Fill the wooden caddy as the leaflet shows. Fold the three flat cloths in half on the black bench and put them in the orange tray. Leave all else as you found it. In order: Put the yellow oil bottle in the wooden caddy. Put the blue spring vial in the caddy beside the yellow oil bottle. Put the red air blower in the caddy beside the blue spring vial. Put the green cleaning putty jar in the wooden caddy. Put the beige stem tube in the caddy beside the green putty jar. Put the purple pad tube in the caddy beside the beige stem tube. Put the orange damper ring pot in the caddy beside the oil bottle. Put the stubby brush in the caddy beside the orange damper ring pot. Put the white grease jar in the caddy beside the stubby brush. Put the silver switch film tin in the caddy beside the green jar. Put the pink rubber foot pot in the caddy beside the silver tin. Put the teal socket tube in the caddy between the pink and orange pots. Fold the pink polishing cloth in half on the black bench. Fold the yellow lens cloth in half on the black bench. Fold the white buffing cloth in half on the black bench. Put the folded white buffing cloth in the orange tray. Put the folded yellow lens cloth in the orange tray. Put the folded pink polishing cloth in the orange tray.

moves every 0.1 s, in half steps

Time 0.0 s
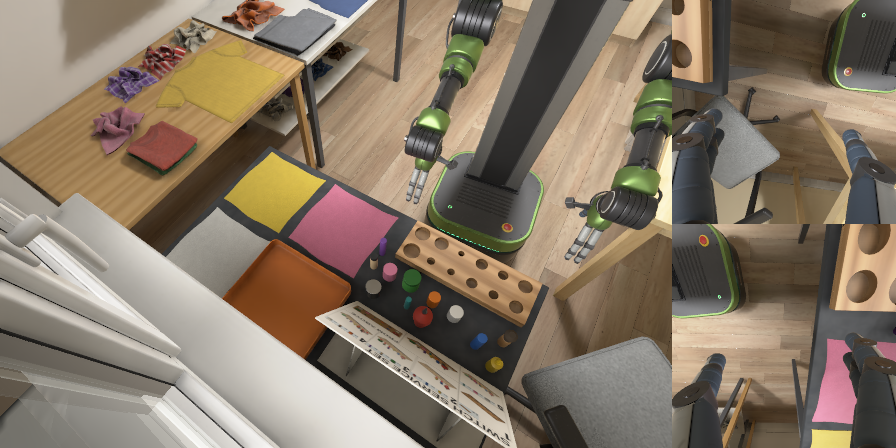C559 R552724419500600500453500412126t500425646i512574647m488574647e581636475 L649724368500600500547500588126t500575645i512426647m488426647e679637424

R502498501t500501500i500499500m500499500 L502498501t500499500i500501500m500501500
R499498504500496500500t500509500i500491500m500491500 L500498503500496500500t500491500i500509500m500509500
R498498509500490500500t500512500i500488500m500488500 L499498504500490500500t500488500i500512500m500512500
R494498513500478500500t500511500i500489500m500489500 L498498506500480500500t500489500i500511500m500511500
R491498521500468500500t500510499i500490499m500490499 L498498509500470500500t500489500i500511500m500511500
R488498524500460500500t500511500i500489500m500489500 L498498509500462500500t500489500i500511500m500511500
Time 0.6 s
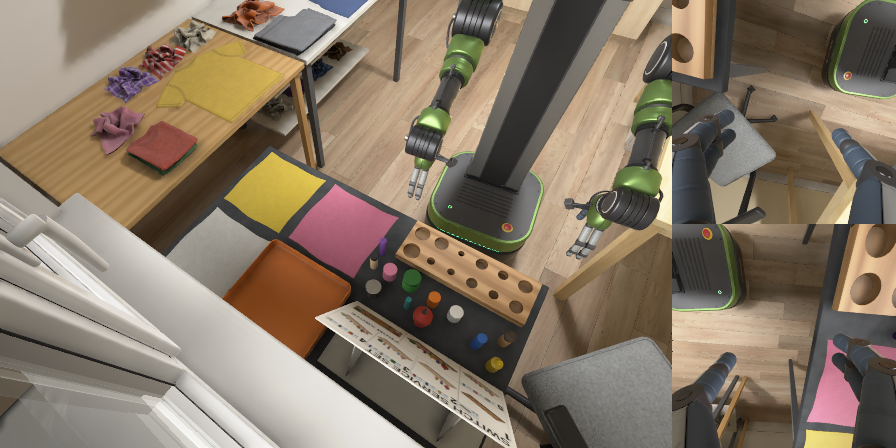C559 R551724420501600500460500408103t500439646i512560647m488560647e582637476 L649724368500600500540500592104t500561646i512440647m488440647e679637424

R486498527500456500500t500511500i500489500m500489500 L498498509500458500500t500489500i500511500m500511500
R486498527500454500500t500512500i500488500m500488500 L497498510500456500500t500489500i500511500m500511500
R486498527499454502500t500511500i500489500m500489500 L497498510500454500500t500489500i500511500m500511500
R486498527500454503500t500502500i500498500m500498500 L497498510500454500500t500489500i500511500m500511500
R487500528500454503500t500511499i500492499m500492499 L497498510500454500500t500489500i500511500m500511500
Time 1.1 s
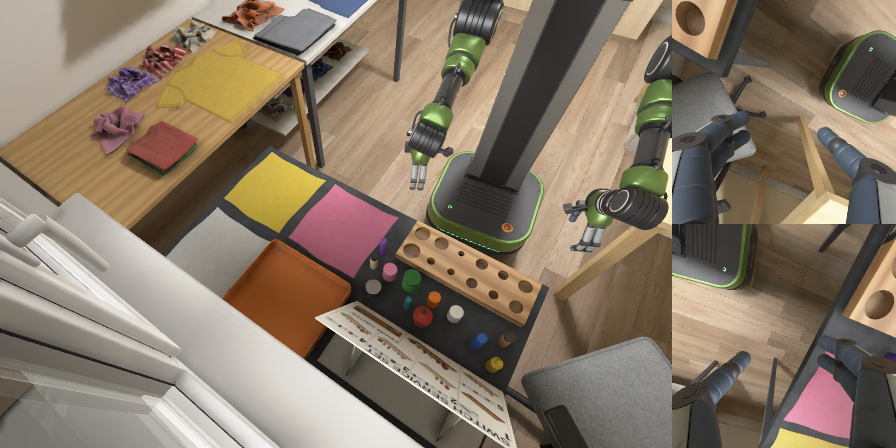C559 R548724425501600500488500401073t500454646i512544647m488544647e584640481 L648724370501600500513500599071t500544646i512457647m488457647e681638425

R486498527502454501500t500502500i500498500m500498500 L497498510499456502500t500489500i500512500m500512500
R487498528500454500500t500511499i500491500m500491500 L497500510499456502500t500496499i500503499m500503499
R483496530500454500500t500499500i500499500m500499500 L497498510499456502500t500488497i500509498m500509498
R482496535500454500500 L495496509500454500500t500497500i500502500m500502500
R476490542500454503500i500502500m500502500 L492490509502454501500t500491498i500507499m500507499
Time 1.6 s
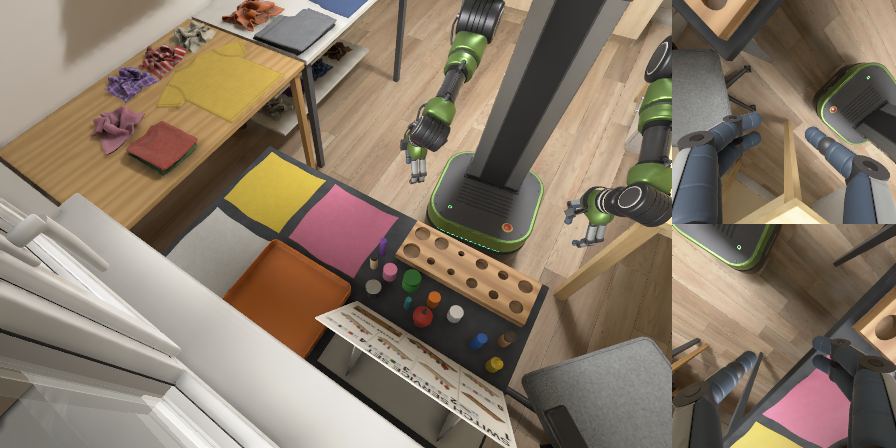C559 R545724430501600500519500402062t500460645i512539647m488539647e587643487 L647724371500600500483500599045t500531644i512469646m488469646e684641429

R472484554500454503500 L488480508502454501500t500502501i500500501m500500501
R466476565500454503500i500501500m500501500 L484470510500456500500
R461470574500454500500 L481464510500456500500
R457466581500454500500 L477458510500456500500
R455464584500454500500 L475456508499456502500
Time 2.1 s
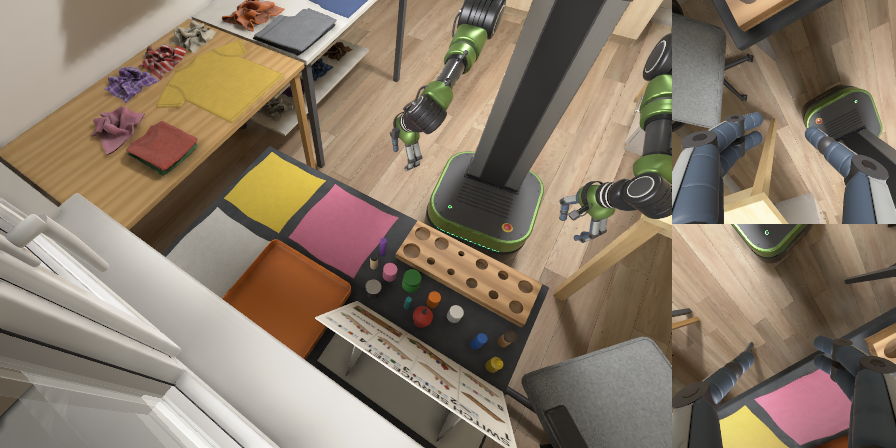C559 R539720442501600499547499412065t500458645i512541647m488541647e592647499 L644719373501600500455500589046t500532645i512469647m488469647e686643434

R455464584502454501500 L475454508499456502500
R455464584502454501500 L475454508499456502500
R455464584500454503500 L475454508500454500500
R456464586500454503500 L475454508500454500500
R456464586500456503500 L475454508502454501500
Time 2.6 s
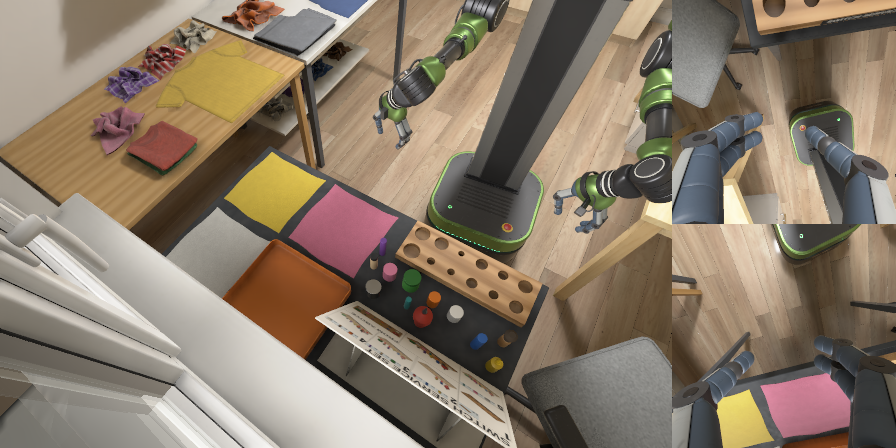C559 R530713457501600499571499430065t500458645i512541647m488541647e598649511 L639711374501600500431501573046t500532645i512469647m488469647e688645439

R455466584502454501500 L476454511502456501500
R455466584502454501500 L475454508499456502500
R455464584502454501500 L475454508499456502500
R455464584500454503500 L475454508500456500500
R455464584500454503500 L475452508500456500500
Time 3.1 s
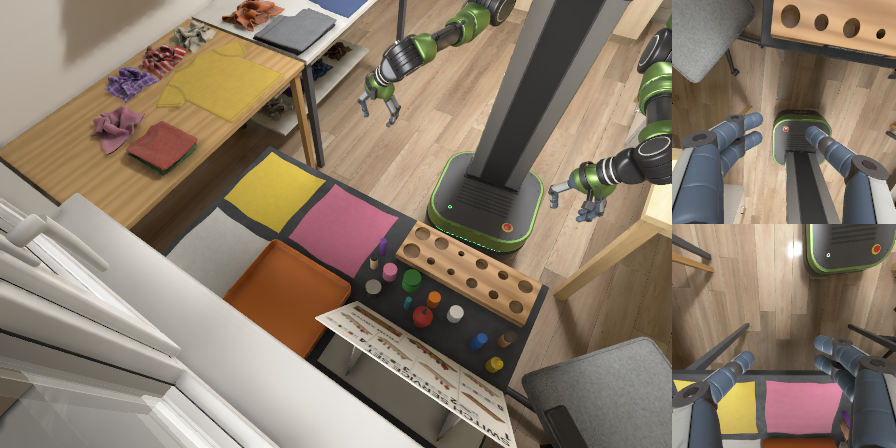C559 R521707473501600500589499454065t500458645i512541647m488541647e604649518 L634702375500600500413500550046t500532645i512469647m488469647e689646443

R455464584500454503500 L475454508500456500500
R455464584502454501500 L474454510499454502500
R457466581502458501500 L475456508499456502500
R460468575500460503500 L478460508499460502500
R467474563500466503500 L482466506500468500500
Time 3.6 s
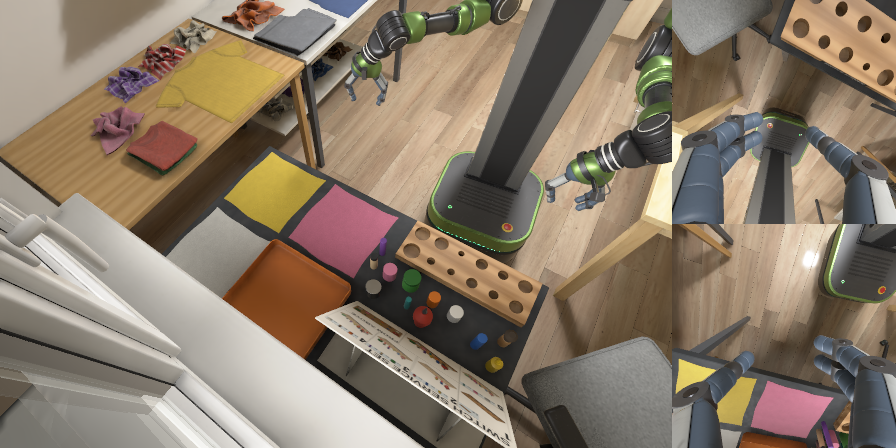C559 R513701488501600500598499482065t500458645i512541647m488541647e609649520 L629694376500600500403500523046t500532645i512469647m488469647e690647447

R474478551500472503500 L488474506500474500500
R482484535 L492480504500482500500
hold
R497494510500496500500
hold
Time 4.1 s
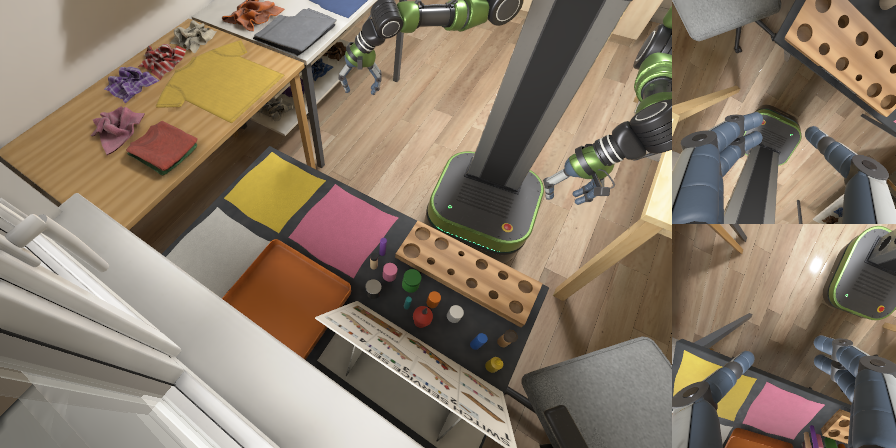C559 R509698494500600500600500494065t500458645i512541647m488541647e609649519 L627690377500600500401500511046t500532645i512469647m488469647e690647448

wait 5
R504498501 L503498503
hold
hold
hold
hold
